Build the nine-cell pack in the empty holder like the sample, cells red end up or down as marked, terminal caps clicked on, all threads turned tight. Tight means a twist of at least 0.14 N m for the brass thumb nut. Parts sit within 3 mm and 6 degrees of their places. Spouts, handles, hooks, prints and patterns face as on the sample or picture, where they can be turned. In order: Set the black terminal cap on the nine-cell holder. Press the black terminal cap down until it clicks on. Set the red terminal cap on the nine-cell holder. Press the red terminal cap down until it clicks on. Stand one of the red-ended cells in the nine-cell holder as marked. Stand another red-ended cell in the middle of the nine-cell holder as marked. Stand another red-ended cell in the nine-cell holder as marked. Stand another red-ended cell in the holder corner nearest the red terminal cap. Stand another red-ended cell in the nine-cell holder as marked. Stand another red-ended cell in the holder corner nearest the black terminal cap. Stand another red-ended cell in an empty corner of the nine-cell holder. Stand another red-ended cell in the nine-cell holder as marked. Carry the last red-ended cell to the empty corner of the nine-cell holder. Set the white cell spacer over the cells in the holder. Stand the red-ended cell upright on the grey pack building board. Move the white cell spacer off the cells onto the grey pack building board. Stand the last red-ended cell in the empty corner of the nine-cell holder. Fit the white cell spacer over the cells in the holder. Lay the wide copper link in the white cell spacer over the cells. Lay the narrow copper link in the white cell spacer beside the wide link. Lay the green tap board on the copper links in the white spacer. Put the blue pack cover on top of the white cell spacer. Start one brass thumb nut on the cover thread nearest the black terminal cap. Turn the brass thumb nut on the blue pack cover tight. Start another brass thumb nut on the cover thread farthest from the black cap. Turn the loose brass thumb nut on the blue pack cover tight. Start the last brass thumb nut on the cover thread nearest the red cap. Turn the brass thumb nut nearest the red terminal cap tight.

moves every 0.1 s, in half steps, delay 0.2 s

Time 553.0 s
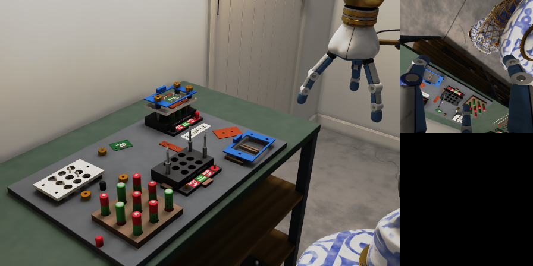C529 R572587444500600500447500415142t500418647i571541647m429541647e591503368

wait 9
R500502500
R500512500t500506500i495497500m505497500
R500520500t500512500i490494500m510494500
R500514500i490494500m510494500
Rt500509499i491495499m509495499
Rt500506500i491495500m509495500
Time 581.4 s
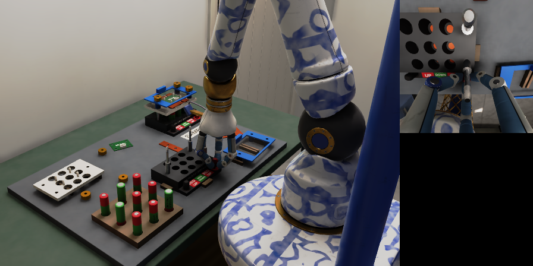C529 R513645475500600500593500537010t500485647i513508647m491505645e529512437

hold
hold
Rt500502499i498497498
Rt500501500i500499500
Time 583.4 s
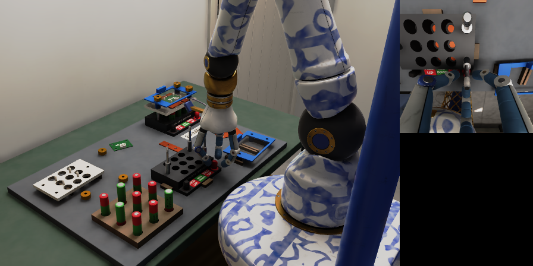C529 R512641475500600500593500537028t500477646i519511646m482510646e531510435

R495496503
hold
hold
hold
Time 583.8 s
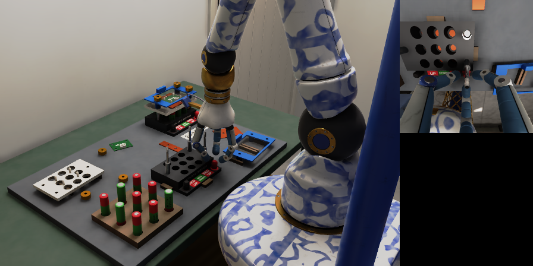C529 R511640476500600500593500537026t500479646i519511646m482510646e532510434

Rt500504500i496498500m504498500
hold
Rt500504500i496498500
Rt500504500i496498500m504498500
Rt500504500i496498500m504498500
Rt500504500i496498500m504498500
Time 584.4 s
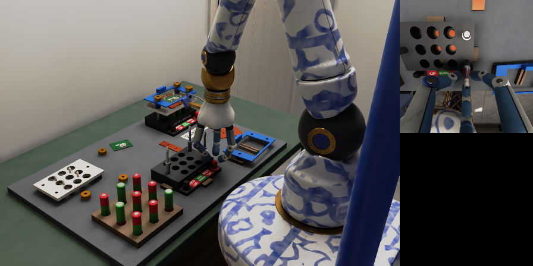C529 R511640476500600500593500537019t500482646i515509647m485509646e531510434

Rt500504500i496497500m504498500
Rt500504500i496497500m504498500
Rt500504500i496497500m504498500
Rt500504500i495497500m504497500
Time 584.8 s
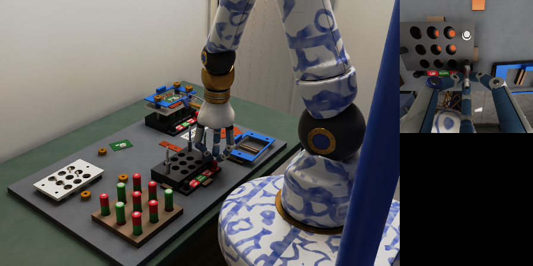C529 R511640476500600500593500537010t500487646i511507647m489506646e531510434

Rt500504500i495498500m504497500
Rt500504500i495498500m504497500
R498500501t500502499i496498498m504498498
Rt500504498i493496496m506497496
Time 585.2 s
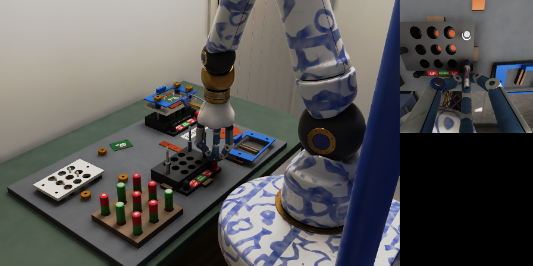C529 R511640476500600500593500537001t500492647i507504648m493504647e531510434

R498502501t500505498m507496496
R498502501t500505498
R498504501m506497497
R500508500
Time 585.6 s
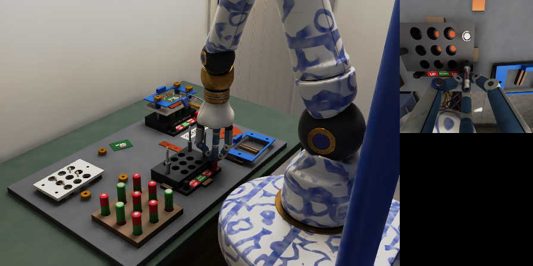C529 R511640476500600500593500537000t500492647i506503647m493504647e531510435

R500510500
R500512500
R500516500
R500520500
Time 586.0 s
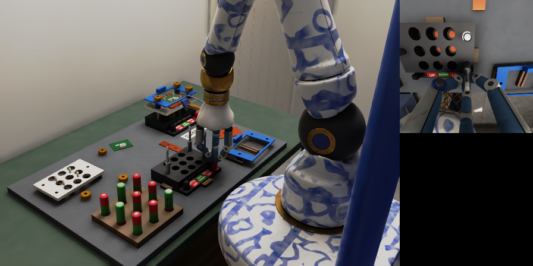C529 R511641476500600500593500537000t500492647i506503647m494503646e530511435

R498524501
R498528501t500507497i490495495m508496497
R498530501
R497500502
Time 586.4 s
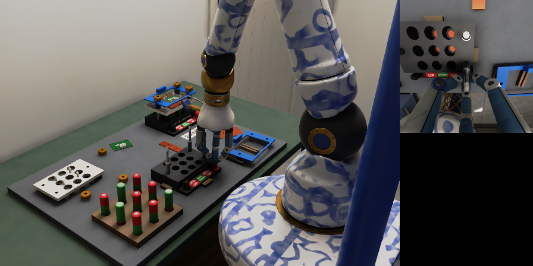C529 R511642476500600500593500537000t500492647i507503647m494502645e530511436

R496500501
Rt500507496
Rt500508496i489494494m509495496
Rt500509496i487494493m510494495
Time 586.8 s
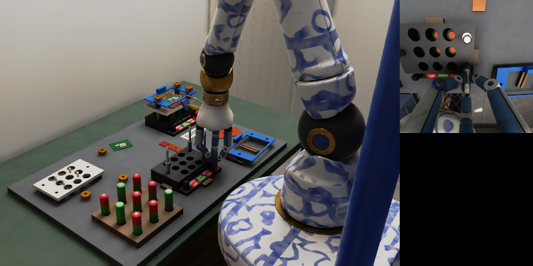C529 R511641476500600500593500537000t500492647i507503648m495503646e530511435

Rt500510495i486493492m511494494
R500494500t500508495i488494492m509495494
R500472500t500499498i498499496m500500498
R500440500t500489499i509505499m490506500
R499408498500498500500t500485500i514508500m486509501
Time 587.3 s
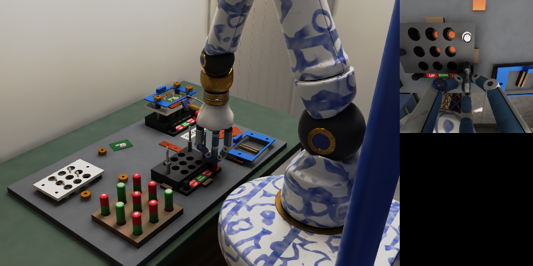C529 R511641476500600500593500537000t500493647i506503648m495503646e530511435

R483402489500482500500
R451422470499450498500m492505501
R422454450499422498500
R404490441499404498500t500501500i500501500m499500500
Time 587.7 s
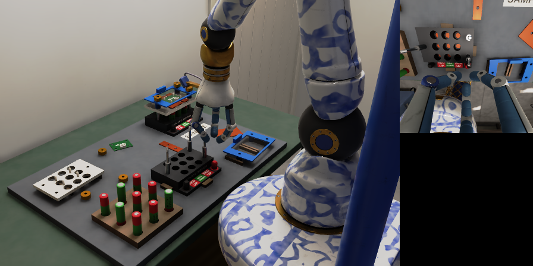C529 R509624475499600501591500542023t500479647i517509647m484510647e543505426

R398514435498396501500t500501500
R395524435498394501500
R398524435498396501500
R404526436498402501500
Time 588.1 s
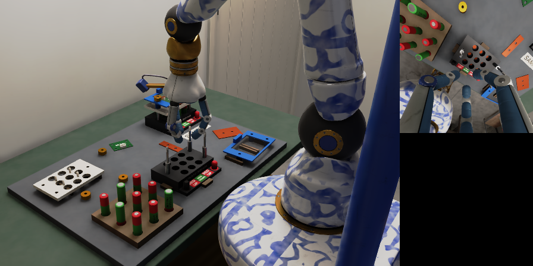C529 R490619463501600500545499589029t500478647i520511647m481511647e539506423

R421530449498420501500
R451530470498450501500
R479524485498476504500
R491514494499490503500
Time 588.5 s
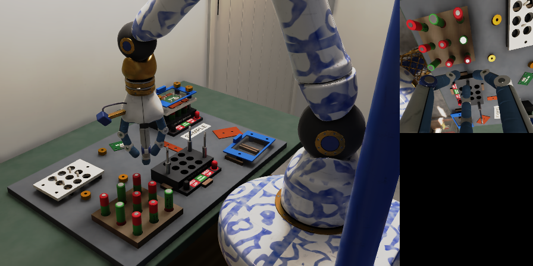C529 R470625451501600501476500597028t500478647i519511647m480511647e526510424

R495508496
R496504498498498501500
R500502500498498501500
hold
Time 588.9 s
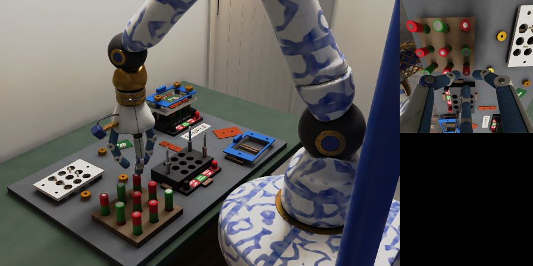C529 R467629448501600500465500594028t500478647i519511647m480511647e522512425

R500500500
hold
hold
R500516500
R500532500500498500500
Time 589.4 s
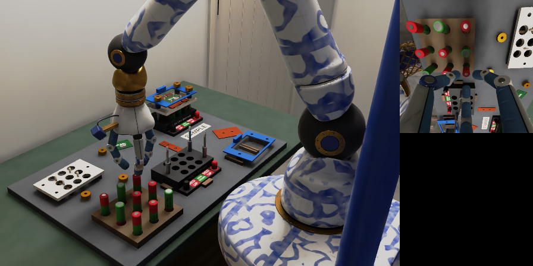C529 R466629448500600500464500593028t500478647i519511647m480511647e522512425

R500532500
R502524499
R502514499
hold
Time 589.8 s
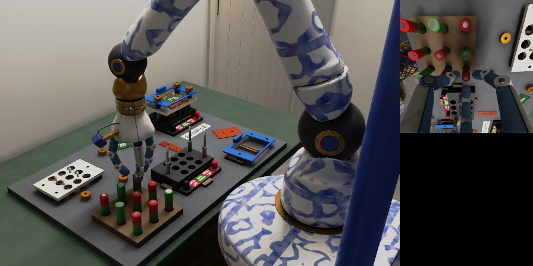C529 R466634448500600500463500593028t500478647i519511647m480511647e519513426

hold
hold
Rt500505500i495497500m505497500
hold
Rt500505500i495497500m505497500
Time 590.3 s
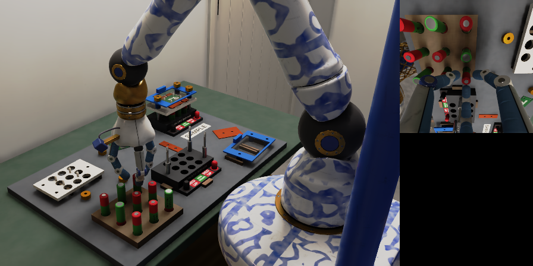C529 R466636448500600500463500593028t500478647i519511647m480511647e518514426

Rt500505500i495497500m505497500
Rt500508497i490494495m510494495
Rt500502500i497499500m502499500
Rt500506497i491495495m509495495
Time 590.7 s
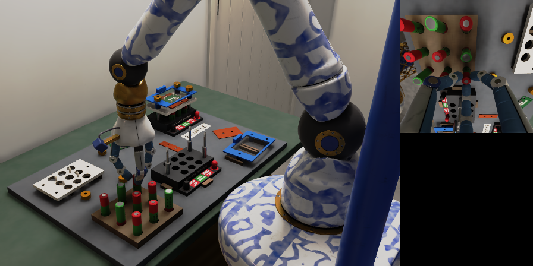C529 R466636448500600500463500593017t500484647i514508647m486508647e518514426

Rt500513493i483491490m517491490
R500496500t500515492i481489487m519489488
R500490500t500513494i483490490m517491490
R500478500t500512494
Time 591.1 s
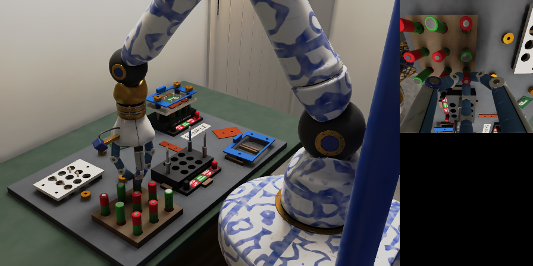C529 R466636448500600500463500593012t500486646i512507647m487507646e518514426

R500464500i483490490
R505442504500488500500
R513420513500464500500
R521418522500440500500i484491490
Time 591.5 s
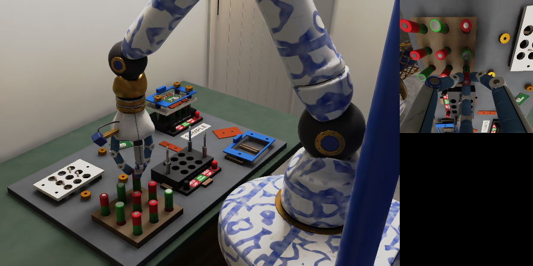C529 R466631448500600500463500593012t500486646i512507646m487507646e521512425

R527436527500418500500
R532454531500404500500
R534466533499400498500
R534474533499400498500
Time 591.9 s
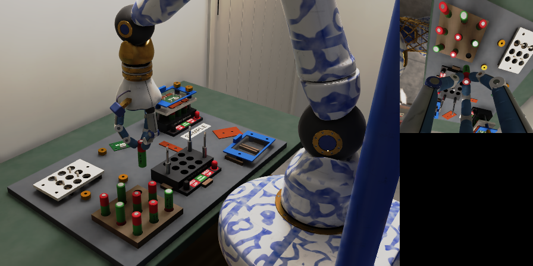C529 R471615452499600500428500569012t500486646i512507646m487507646e533508424

R534476533500400500500
R534478533500400500500
R534480533500398500500
R532496534500400500500
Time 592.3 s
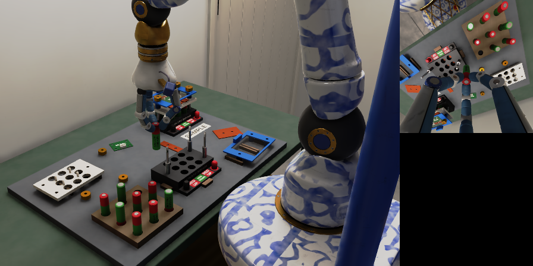C529 R479608460499600500400499492012t500486646i512507646m487507646e541505424

R532522531502404499500
R525554524502426499500
R512582511500462500500
R504582502
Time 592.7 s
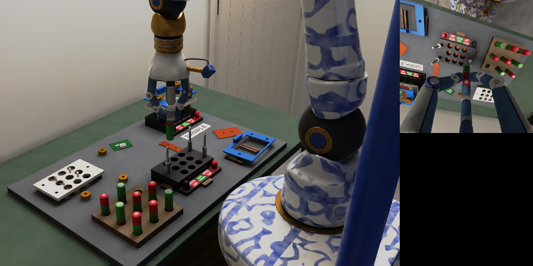C529 R485609467500600500426500433012t500486646i512507646m487507646e543505425

R500556500
R500530500
R502516499
R502508499
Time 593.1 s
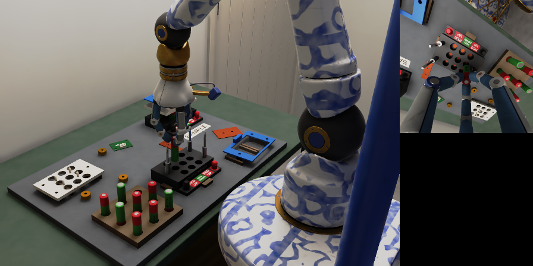C529 R487624468500600499438500421012t500486646i512507646m487507646e536508431

R500504500
hold
hold
hold
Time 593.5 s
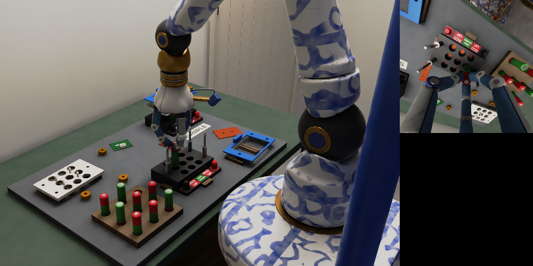C529 R487627468500600500438500421012t500486646i512507646m487507646e535508432

R501500502
R501504502
R503508501
R503510501
R501512502
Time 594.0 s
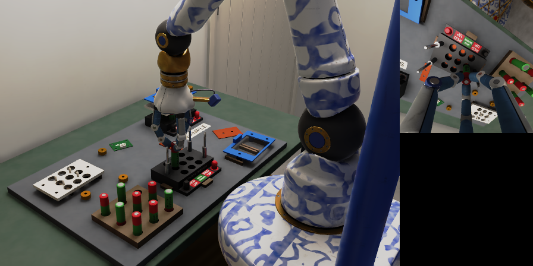C529 R487627468500600500438500421012t500486646i512507646m487507646e534509433

R500512500
R500510500
R500510500
R500510500
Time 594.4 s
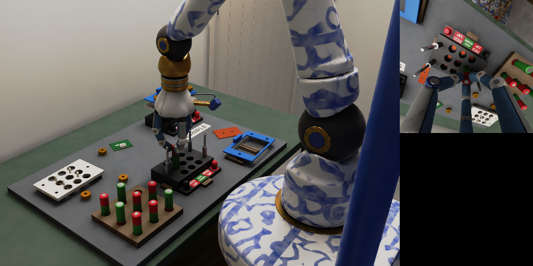C529 R487630468500600500438500421012t500486646i512507646m487507646e533509434

R500510500
R500510500
R500512500
R500512500
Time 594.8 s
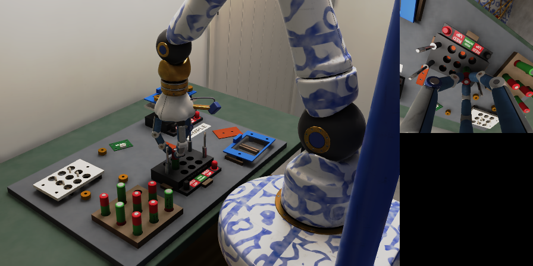C529 R487632469500600500438500421012t500486646i512507646m487507646e532510435

R502510499
R502506499
R500504500
hold
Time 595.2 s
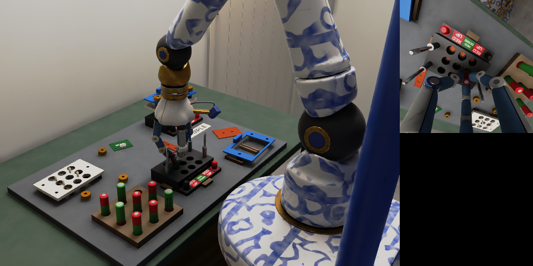C529 R488635468500600500438500421012t500486646i512507646m487507646e530511436

R500500500
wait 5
Rt500510495i486492492m515493492
Rt500504498i494497497m506497497
Rt500499500i501500500m499500500
Rt500499500i501501500
Rt500498500i501501500m499501500
Rt500498500i501501500m498501500
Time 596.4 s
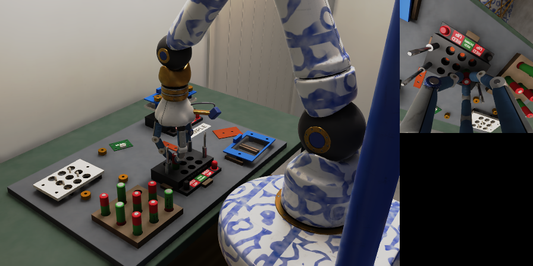C529 R487635468500600500438500421015t500485646i514508647m486508647e530511436

Rt500497500i502501500m497502500
hold
Ri502501500
Rt500499500i502501500
R500498500t500499500
R500484500
R500466500
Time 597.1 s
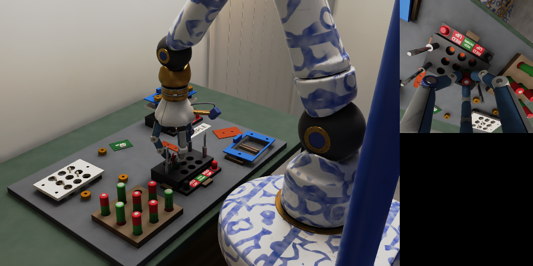C529 R487635468500600500438500421022t500481646i516509647m483510647e530511436

R500442500
R501424497
R499442465
R495478427
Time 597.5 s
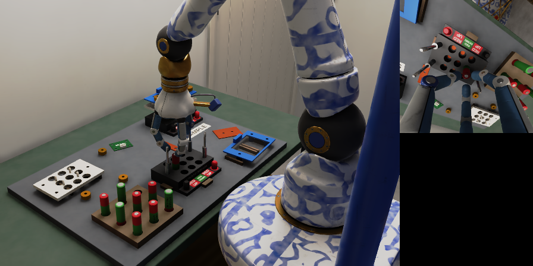C529 R487628468500600500438500421023t500481646i517510647m483510647e535509433

R494510406
R493526402
R494532406
R494530413
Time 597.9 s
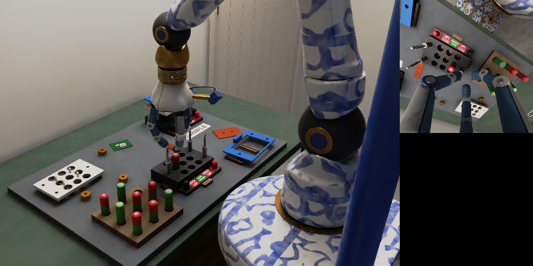C529 R487621455500600500438500421023t500481646i517510647m483510647e541506425

R497520437
R499510465500500500500
R500506481
R497504488
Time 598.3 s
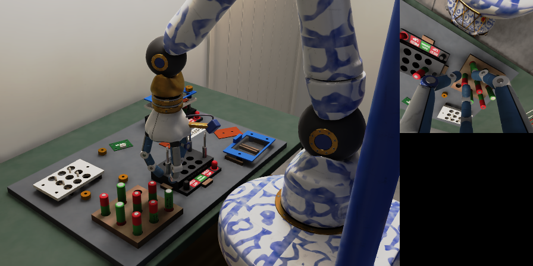C529 R485627437500600500438500421023t500481646i517510647m483510647e539506421

R497502492
hold
R502500499
hold
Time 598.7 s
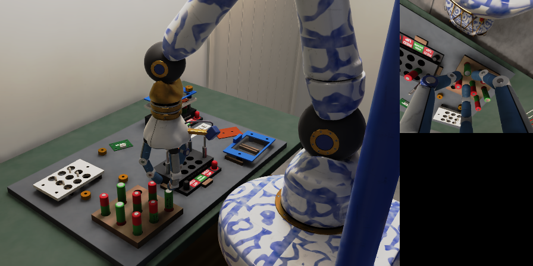C529 R485628434500600501438500421023t500481646i517510647m483510647e539506421

R500500500
hold
Rt500498500i502501500m499501500
R500508500t500497500m498501500
R501518497
R501524497
R502526499
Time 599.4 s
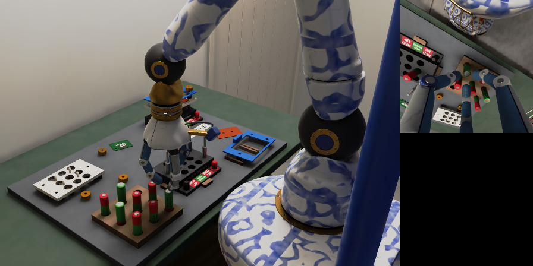C529 R485629434500600500438500421025t500479646i518510647m482510647e538506421

R502522499
R500516500
R500510500
hold
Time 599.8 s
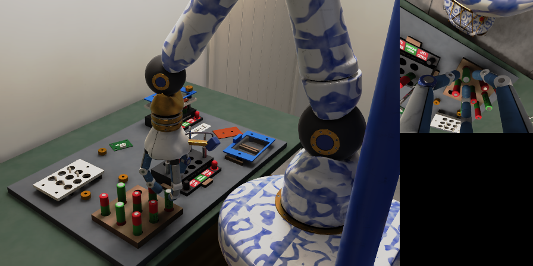C529 R485635433500600500438500421028t500478646i519511647m481511647e533507423

hold
Rt500501500i498499500m502499500
Rt500504500i495497500m505498500
hold
Rt500504501i495497500m505497500
